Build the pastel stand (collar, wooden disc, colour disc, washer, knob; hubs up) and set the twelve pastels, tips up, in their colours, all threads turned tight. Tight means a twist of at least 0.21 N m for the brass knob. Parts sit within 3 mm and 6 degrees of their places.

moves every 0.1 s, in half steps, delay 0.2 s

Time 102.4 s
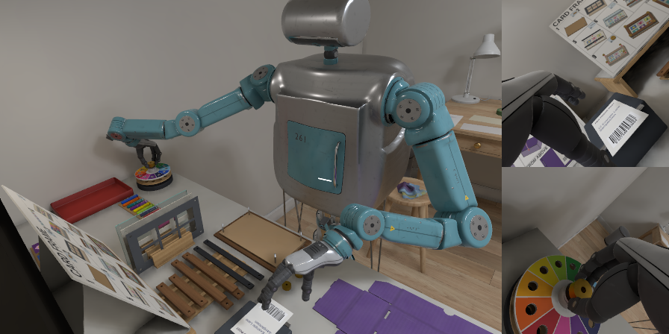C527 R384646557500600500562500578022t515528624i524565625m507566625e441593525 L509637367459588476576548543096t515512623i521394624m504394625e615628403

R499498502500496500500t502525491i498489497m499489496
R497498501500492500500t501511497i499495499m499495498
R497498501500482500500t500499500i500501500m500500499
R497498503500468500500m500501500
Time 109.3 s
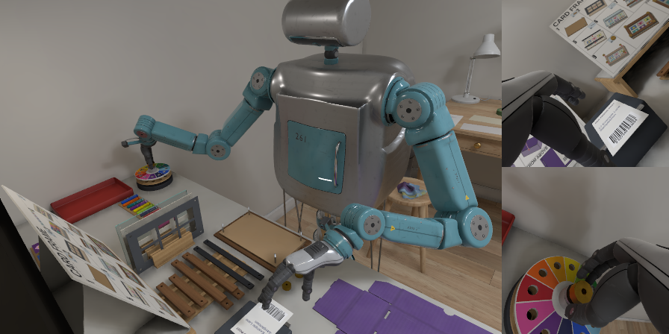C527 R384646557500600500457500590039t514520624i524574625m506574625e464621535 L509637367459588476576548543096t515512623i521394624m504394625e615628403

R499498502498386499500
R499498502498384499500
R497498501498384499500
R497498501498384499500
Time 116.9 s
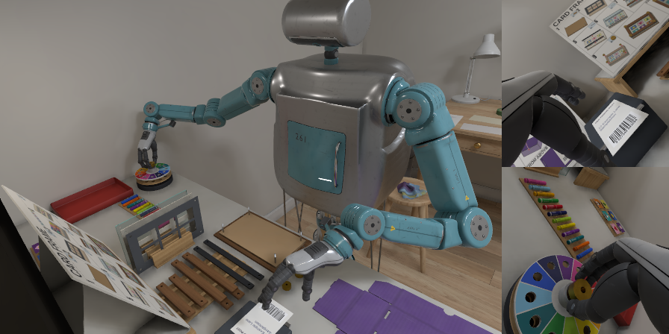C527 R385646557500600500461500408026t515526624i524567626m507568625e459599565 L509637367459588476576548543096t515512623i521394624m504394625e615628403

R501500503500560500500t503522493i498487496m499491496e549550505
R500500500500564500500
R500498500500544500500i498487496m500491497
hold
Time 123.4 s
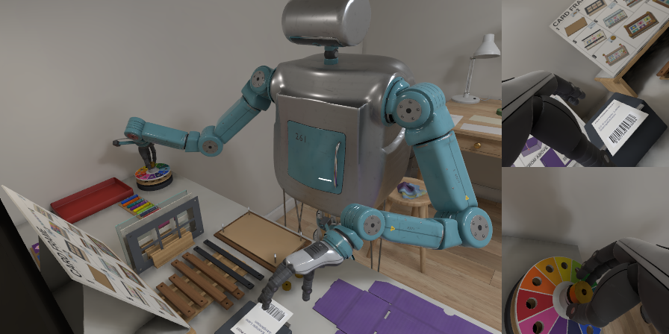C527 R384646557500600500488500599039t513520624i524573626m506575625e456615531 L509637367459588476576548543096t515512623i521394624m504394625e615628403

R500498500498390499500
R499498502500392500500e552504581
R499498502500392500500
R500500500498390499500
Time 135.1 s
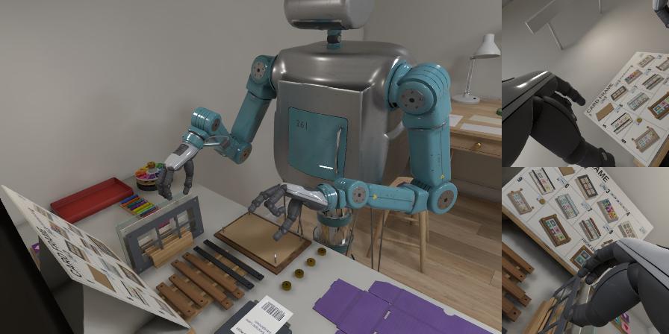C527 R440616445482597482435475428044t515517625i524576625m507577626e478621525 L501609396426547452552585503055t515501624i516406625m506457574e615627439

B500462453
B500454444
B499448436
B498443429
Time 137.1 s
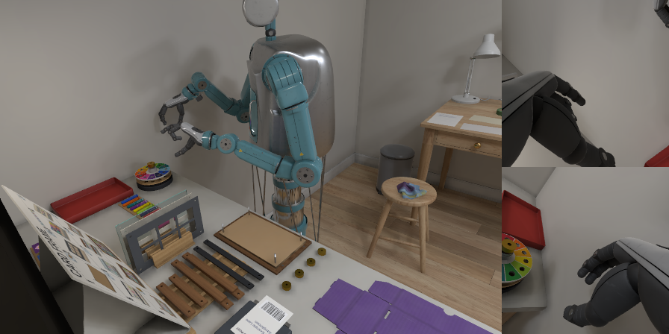C527 R404616597475597496405475484044t515517625i524576625m507577626e484621637 L421609521412547508543585470055t515501624i516406625m506457574e538627485

R501500498
hold
hold
R498492479497488497500 L502500494500498500500
R498484453491472495500 L503500490500494500500
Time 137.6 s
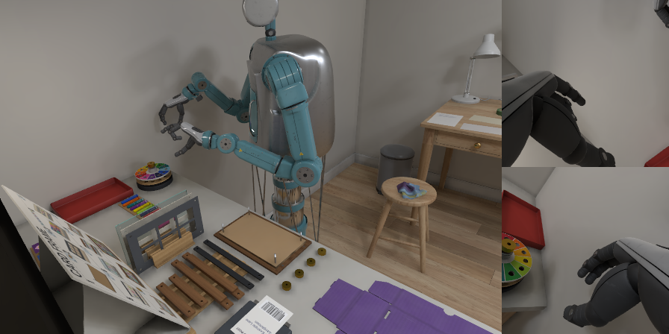C527 R404616597475597496405475484044t515517625i524576625m507577626e483621637 L421609521412547508543585470055t515501624i516406625m506457574e537627485

R495478427486458491500 L502500492
R494472410485450489500
R492468397483444486500
R492466391481438486500
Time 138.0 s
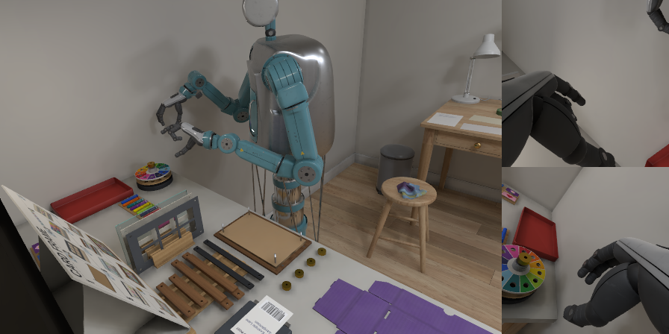C527 R403613589480597487408476469044t515517625i524576625m507577626e478620636 L421609520412547505544585471055t515501624i516406625m506457574e539627486

R493466387480436483500
R494466385483436482500e421444457
R491466388484438483500e417428470
R491468395484442483500e419416471
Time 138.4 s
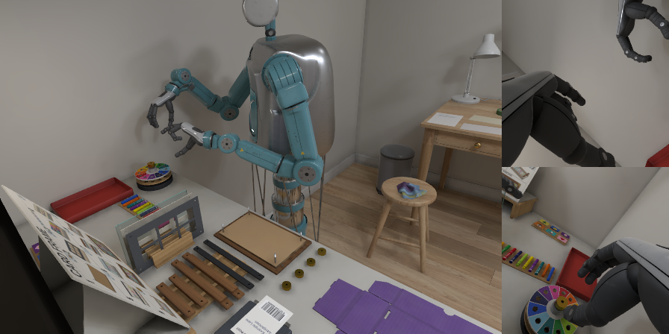C527 R402606566499595470426479436044t515517625i524576625m507577626e463613627 L421609520412547505544585471055t515501624i516406625m506457574e539627487

R492472405486450483500e431416460
R490476415490456484500e445422439
R491480426491462487500e460432427
R495484436493466489500
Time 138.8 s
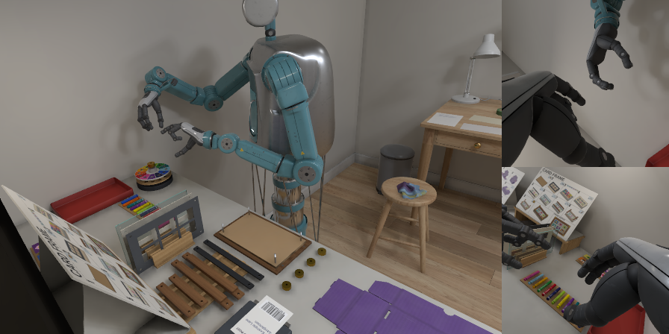C527 R401600543525591466456479413044t515517625i524576625m507577626e447596620 L421609520412547505544585471055t515501624i516406625m506457574e539627487

R497486449494474492500 L500500500
R499490462496480492500
R498494480
R498498493
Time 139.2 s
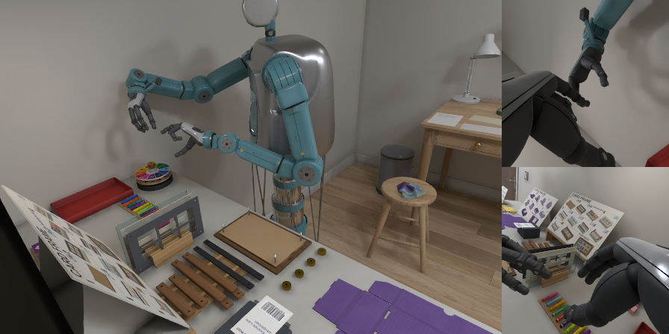C527 R401596530541586469478477405044t515517625i524576625m507577626e440582605 L421609520412547505544585471055t515501624i516406625m506457574e539627487

R498500499500500500500
hold
R500500500
R497508510503506503500t500506499i500495500m500494499 L489492496501498498500
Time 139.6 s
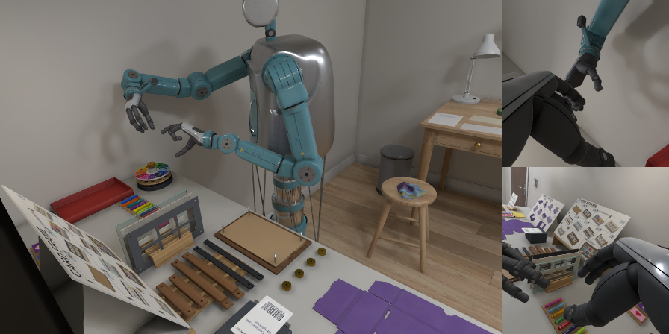C527 R401595527544585471482477405044t515517625i524576625m507577626e439578601 L421609520412547505544585471055t515501624i516406625m506457574e539627486

R494520527508518507500i500490500e505534545 L468476490502494492500
R488536545514532510500t500505500i500496500m500494500e512552571 L441460482505486483500
R486548559517544514500t500503500i500496500m500495500 L417450477510480476500e375508512
R483556568522552515500t500503500i500498500m500496500 L398450473516472469500e338496509
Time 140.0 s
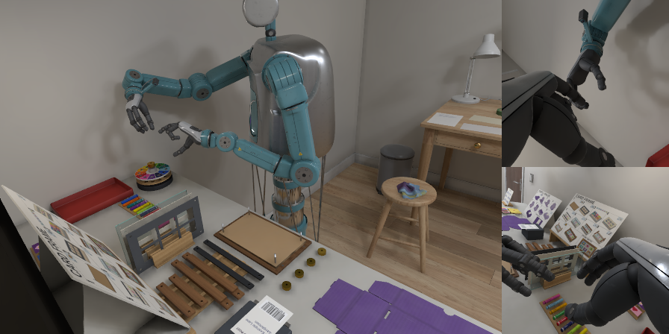C527 R400597529540587471477479405036t515521624i524572625m507572625e440581604 L418607519413549504546584473055t515501624i516406625m506457574e535628487

R483560576526556516500t500504500i500497500m500497500 L383458472521464460500e313474509
R481562576527558515500t501506499i500497499m500497499 L380470476527456454500e311448517
R481560574525556514500t500501500i500499500m500499500 L386482482533454454500e328428522
R482556566526552512500t500505499i500498500m500497499 L402490486539452455500e354416524
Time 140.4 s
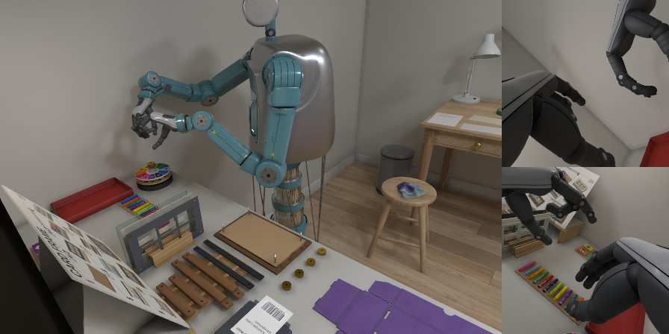C527 R396608543520595475446489416027t515525624i524567625m506567625e445593622 L398598513426567495567573492055t515501624i516406625m506457574e503627489

R482550557524546510500t501513497i499494499m500494498 L414496492542452459500e376408521
R485542550521540506500t500502500i500499500m500499500 L430506497545452464500e401410516
R486538546517534505500t500495501i500502500m500503501 L443522501550454467500e426422511
R489532536515528505500i501504501 L463554505546458474500e455448497
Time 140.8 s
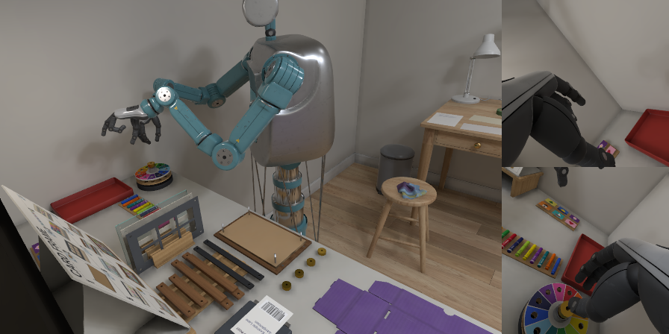C527 R392620558505599487419496441017t515532623i523564625m506564624e451599632 L378596511454589495583545534055t515501624i516406625m506457574e471610494

R491524529514524502500 L481594509538466480500e486480479
R495516517508516500500 L496622505527476487500e508506469
R498508508 L505630504519484493500e525528480
R499502502502502501500 L510628507511490497500e532540497
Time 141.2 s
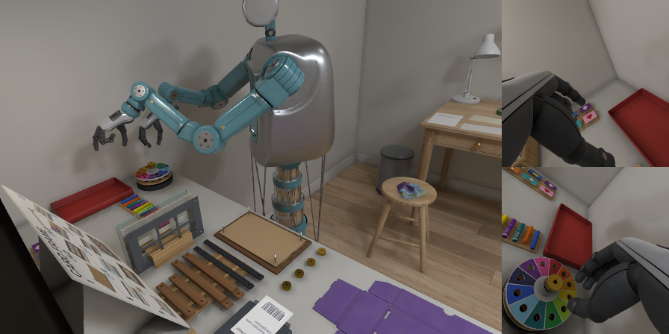C527 R389627567500600498409499460024t515527624i524566625m506566625e453601633 L370607513471595513573513567055t515501624i516406625m506457574e461598494

L512624510509494499500e533540508
L512614508506494500500e530532511
L511598505506496500500e524524511
L507580504504498499500e516518509
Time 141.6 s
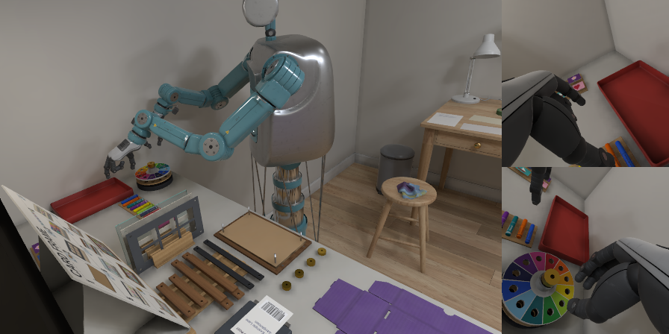C527 R389628568500600500407500463024t515527624i524566625m506566625e453601633 L371634514474594521567503574055t515501624i516406625m506457574e466605492

L504564501503498499500e510512509
L504542501e506506506
L502518501
hold
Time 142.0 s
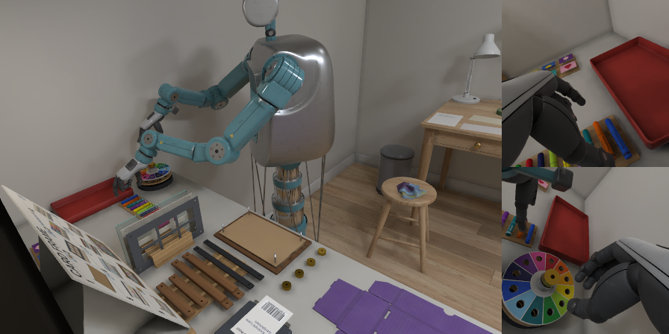C527 R389628568500600500407500463024t515527624i524566625m506566625e453601633 L373652515474594523566500575055t515501624i516406625m506457574e470609494

hold
hold
hold
L496512501
L493526502500502500500
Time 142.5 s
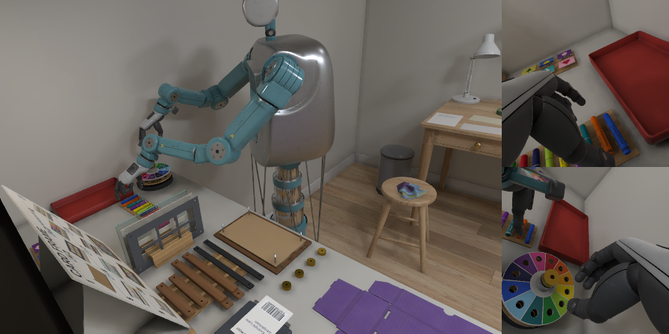C527 R388628568500600500407500463024t515527624i524566625m506566625e453601633 L373654515474594523565500576055t515501624i516406625m506457574e470609494

L493530502
L496528499
L500526500
L500522500
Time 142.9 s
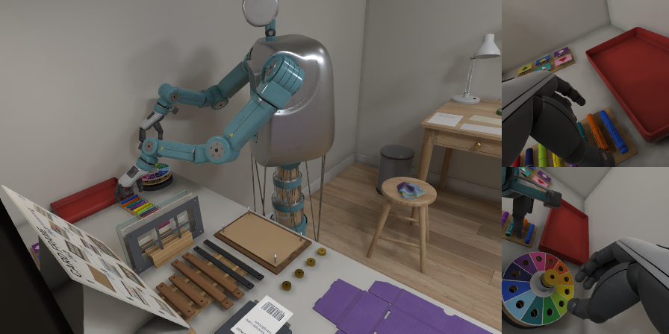C527 R389628568500600500407500463024t515527624i524566625m506566625e453601633 L372658516474594523566500575055t515501624i516406625m506457574e470608496

L500518500
L500514500
hold
hold
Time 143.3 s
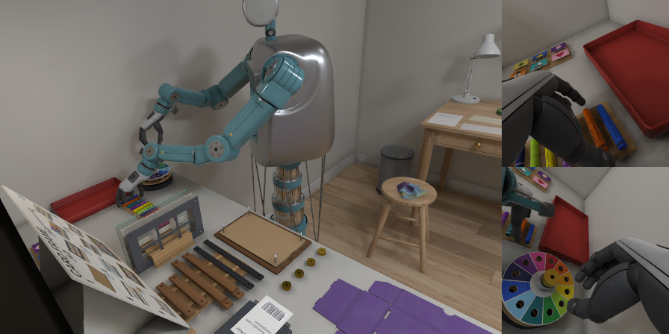C527 R389628568500600500407500463024t515527624i524566625m506566625e453601633 L372663515474594523566500575055t515501624i516406625m506457574e469608497

hold
Lt500495500i500507501
hold
Lt500495500i500506500
Lt500495500i500504500
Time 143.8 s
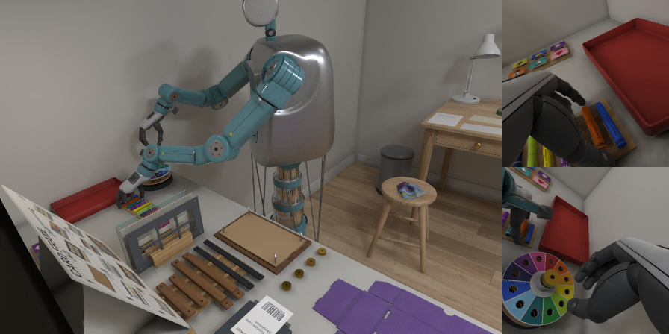C527 R389628568500600500407500463024t515527624i524566625m506566625e453601633 L372664515474594523566500575053t515500624i516407625m506457574e469608497

Lt499500500i500504500
Lt500499500i500501500
Lt501495500i500505500m500500499
Lt501489500i500509500m500500497
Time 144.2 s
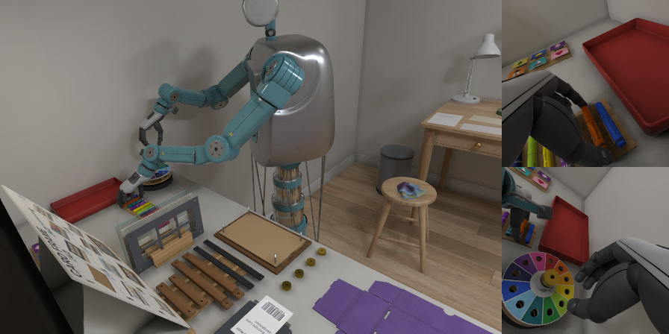C527 R389628568500600500407500463024t515527624i524566625m506566625e453601633 L372664516474594523566500575046t515496624i516413625m506457574e469608497

Lt500487500i500512500
Lm500500497
R501488498498498499500 L500490500t500486500i501513499m500500497
R501468496498496499500 L500470500m500500497
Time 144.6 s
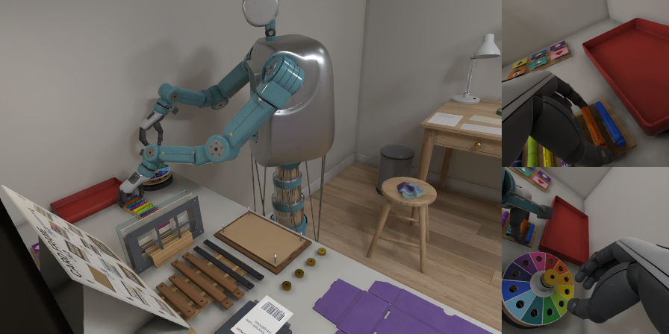C527 R389628568500600500407500463024t515527624i524566625m506566625e453601633 L372664515474594523566500575045t515495624i515415626m506457572e469608497

R502440492497494501500 L510450501492508504500t501487500m500500497
R504418489496492501500 L528438504479518512500
R507398483494486498500 L550432509467530519500m500500497e548536446
R509382478490482497500 L564428511456538522500
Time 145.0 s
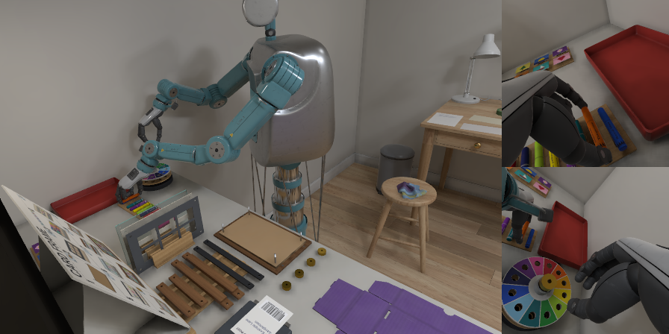C527 R389621567500600499408499460024t515527624i524566625m506566625e451599633 L373658516473594522568502574044t515495624i515415625m506456568e471609495

R511378466486472498500 L571428514450544526500m500500497
R515388452480462496500 L577426513450546533500
R520418435473450492500 L579426514453546536500
R522460421468438488500 L580428512456546541500m500499498
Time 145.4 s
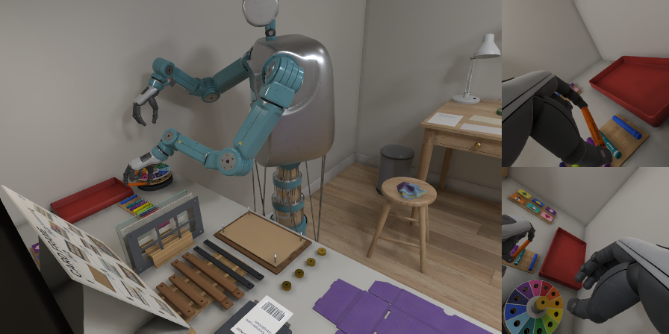C527 R390598562501600492414497448024t515527624i524566625m506566625e444590630 L384643517461592503581533549044t515495624i515415625m506456565e481616483

R522492415467432486500e491490455 L579432510461546545500e558488407
R520504414468432482500e487480448 L575434508467544546500e555478408
R518512420472438481500 L565440505472540544500e550472419
R517526424477444480500 L555450504477536539500
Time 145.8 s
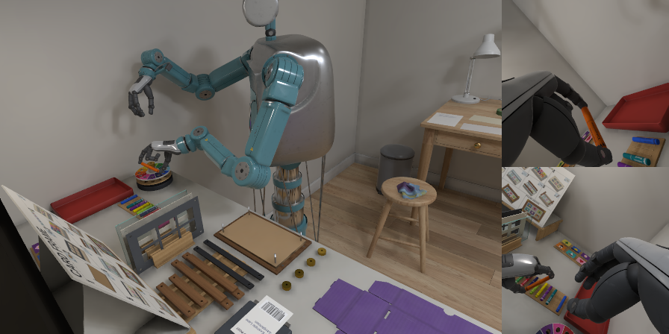C527 R395587545516595475442488419024t515527624i524566625m506566625e441585621 L400627519435576493575565508045t515495624i515415625m506456563e494617465

R520546435482456484500 L541464504482530532500
R524564451488472490500 L522476505485524527500
R524566470495486496500e510518480 L509486505490516518500
R525560480e510526501
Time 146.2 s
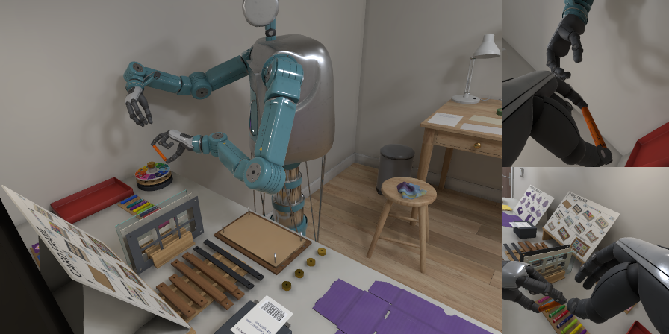C527 R400592529540587470476478405024t515527624i524566625m506566625e439579605 L411616520416554501552582479045t515495624i515415625m506455563e503611451

R523550486e510530507
R521540488 L500500500500500500500
R513526491
hold
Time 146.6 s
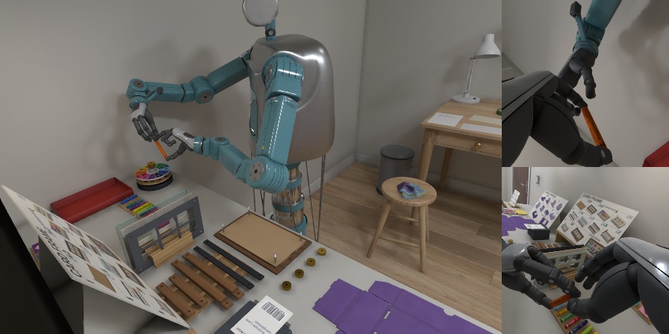C527 R405604524544585471482476404024t515527624i524566625m506566625e441584603 L412614521412547505544585472045t515495624i515415625m506455563e504610449

hold
hold
Rt500504500i500495500m500496500
hold
Rt500504500i500495500m500495500
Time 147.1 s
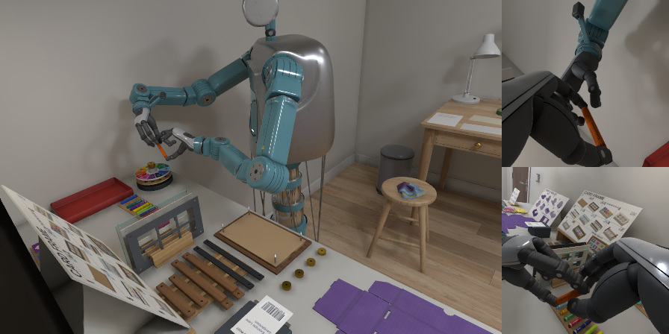C527 R407608523543585471482477404024t515527624i524566625m506566625e442587603 L412614521412547505544585471045t515495624i515415625m506455563e504610448

Rt500504500i500495500m500495500
Ri500495500m500495500
Rt500503500i500494500m500495500
Rt500503500i500494500m500495500
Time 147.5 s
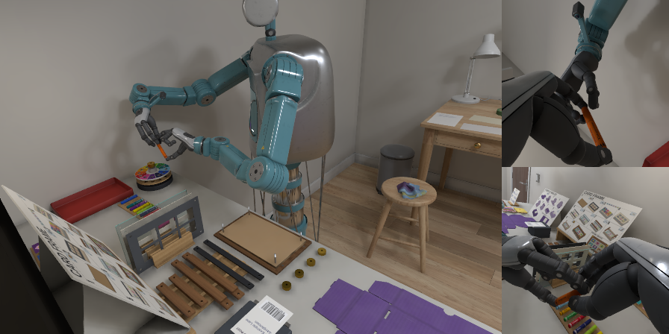C527 R407608523543585471482477404014t516531624i524560626m506561625e442587603 L412614521412547505544585471045t515495624i515415625m506455563e504610449

Rt500504500i500494500m500495500
Ri499495499m500495500
Ri499498499m500499499
Rt500507498i498497498m499498498
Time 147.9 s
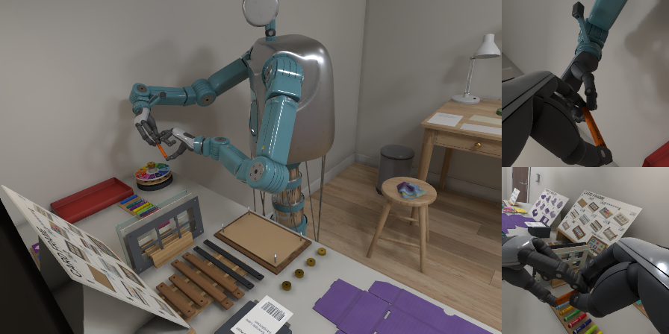C527 R407608523543585471482477404005t516534624i525554626m507556626e442587603 L412614521412547505544585471045t515495624i516415625m506455563e504610449

Rt501512496i498495498m499496497
hold
Rt501509497i499494498m500495498
Rt500507498
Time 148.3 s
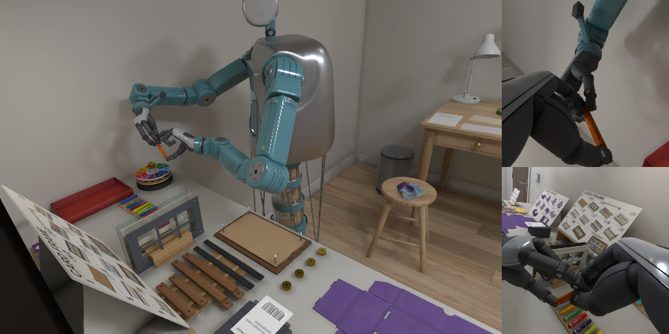C527 R407608523543585471482477404003t515536624i524554626m506555625e442587603 L412614521412547505544585472045t515495624i516415625m506455563e504610449

hold
hold
R498502499i499495499 L498502499t500493500i500506500
R494504500 L496502499t500501500i499500500
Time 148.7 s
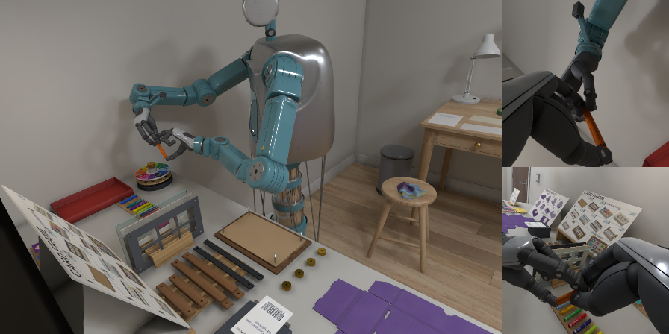C527 R407608523543585471482477404003t515536624i524553626m506554625e442587603 L412614521412547505544585472045t515495624i516415625m506455563e504610449

R492504500 Li500499500
R489506501 L503498499t500502500i500499500
R478512504t501509497 L519490500t500502500i500498500
R466518508502506501500e489476495 L533486495501496496500t500503500i500497500
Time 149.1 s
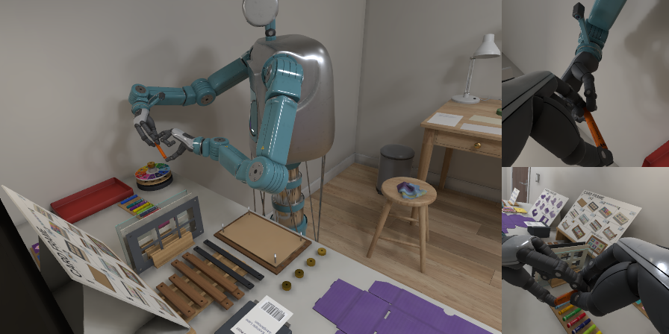C527 R406608523543585471482476404003t515536624i525553626m506554625e442586603 L412614520412547505544585471047t515497624i515414625m506455563e504610449

R459520523504520508500i498495497e494502534 L521500486505482485500t500505500i500491500m500501504
R458520541505538516500e506538575 L497524476507468471500t500502500i500493500m500502507
R457522558507552523500t501509497i498495498 L478542470510456459500t500501500i500496500m500501509
R455520564509560526500 L469552463513448452500e462530562
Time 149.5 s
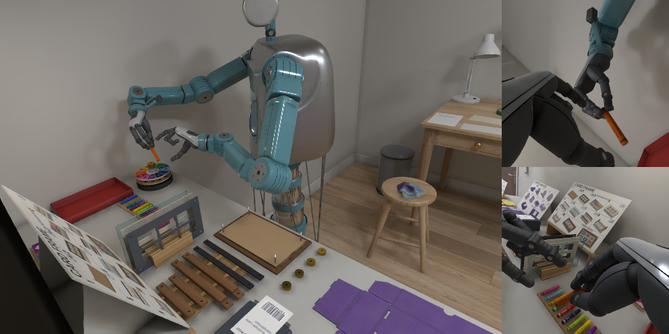C527 R399612526537587469474478406002t515536624i524553626m506554625e441584604 L416614518415553499552582477054t515501624i515407626m506456565e506610448

R455522566511564526500t501510497e531548583 L467560458516444448500m500499504e453530569
R455522564513566525500t501511497i498493498m500495498e533540563 L464562455520444450500m500499503e450524573
R456520562516566524500e527532542 L462562455525444451500
R455518559519564520500i498493497 L460560454530444457500m500500501
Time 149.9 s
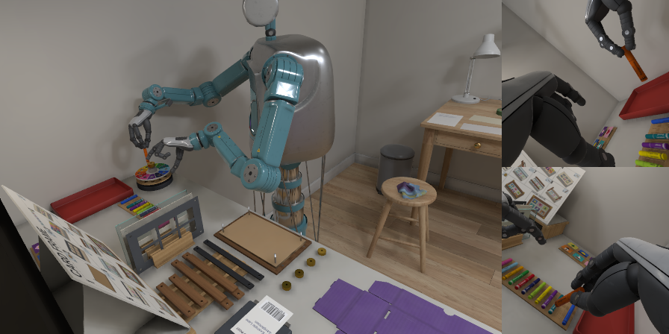C527 R388617539506594466440477424002t516536624i524553626m506554625e446594623 L410626509443579479580560509055t515501624i515405625m506457573e499616460

R458522554517558518500 L462562453533444460500
R462524547516550515500 L464560453536448465500
R473534534514536510500 L469558457532454470500
R483544520508524507500 L474556463527460475500
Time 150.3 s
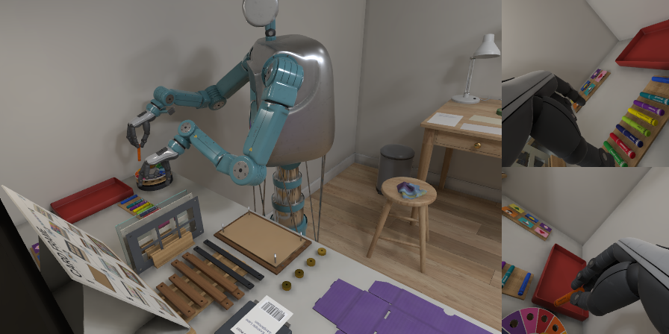C527 R378621552481596481416474452002t515536624i524553626m507555625e451600628 L404640500479597484581526552055t515501624i515405625m506456574e490619474

R491548508505512504500 L481554473520470483500
R497542503 L488548484514480490500
R500524500 L494528492
hold
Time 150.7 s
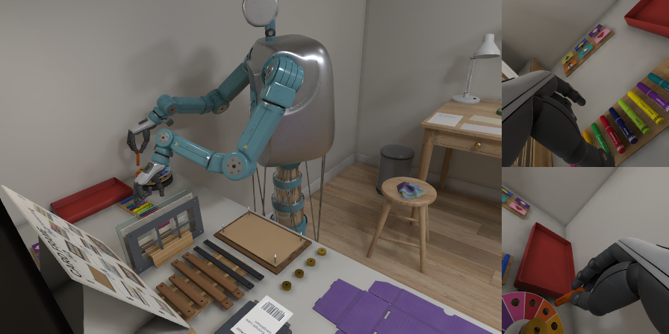C527 R375630556475596489411472464002t515536624i524553626m507555625e454604626 L400652494498600499567502574055t515501624i515405625m506456574e483617482

L501500498500500500500
hold
L500500500
R500510500499500502500 L499506502
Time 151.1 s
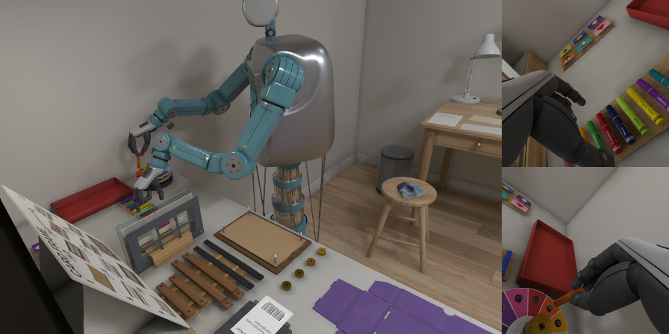C527 R375632556474596490411472464002t515536624i524553626m507555625e455605626 L399654493500600501565500576055t515501624i515405625m506456574e482617483

R501526498500500508500 L497516501
R501534498500500508500 L497524501500502500500
R501526498 L497524501
R502516501 L499524502
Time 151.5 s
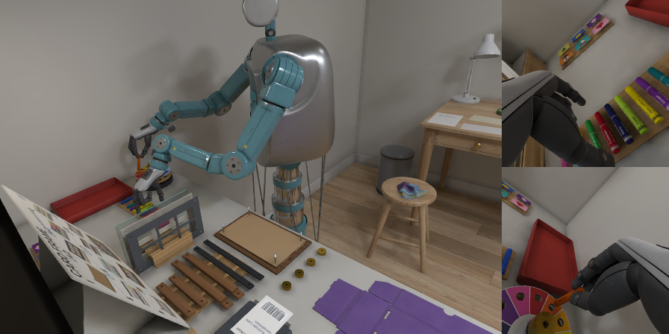C527 R375635556471595489412469464002t515536624i524553626m507555625e456606626 L399656493500600501565500576055t515501624i515405625m506456574e483617483

R506508502 L499520502
R499504502502500492500 L500518500
R489502496508500481500 L500516500
R478500491513500471500i499494498m499494497 L500516500e499498496
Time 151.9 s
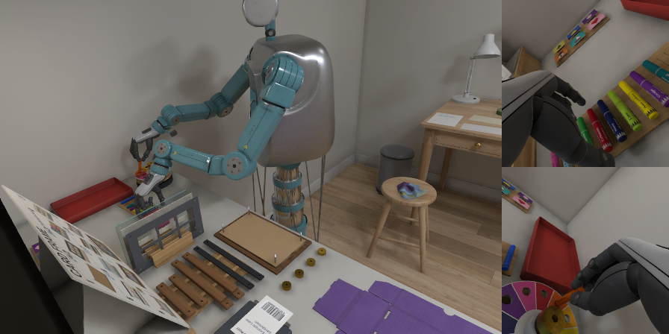C527 R376638556471595489412469464002t515536624i524553626m507555625e458608626 L399661494500600501566500575055t515501624i515405625m506456574e483618484

R474500488515500465500 L500514500
R480500492513500473500
R491500495507500485500 L500502500
hold
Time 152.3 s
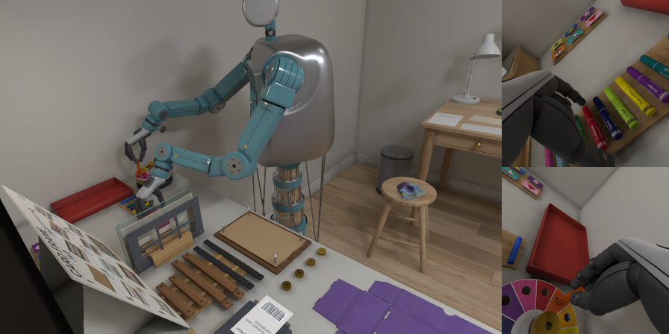C527 R372639555491600498408491462002t516537624i524553626m506554625e450601619 L399664494500600501566500575055t515501624i515405625m506456574e483617484

hold
hold
R500506500 Lt500497500i500503500
R499514502501500498500 Lt500495500i500505500
R500522500 Lt500495500
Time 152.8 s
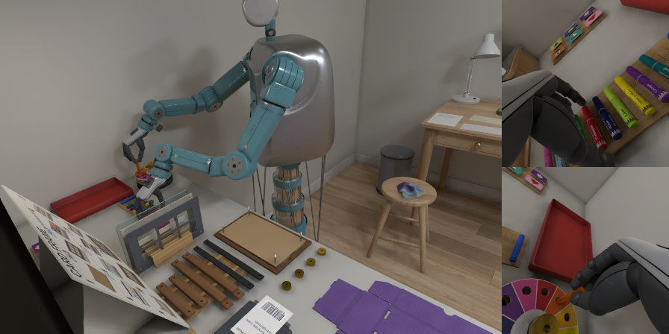C527 R371639554495600500408495462001t516537624i525552626m506554625e448598615 L399664494500600501566500575055t515501624i515405625m506456574e483617484

R500524500 Lt500495500i500505500
R498522499496500499500 Lt500495500i500505500
R496520499494500500500 Lt500495500i500505500
R496516499 Lt500498500i500502500
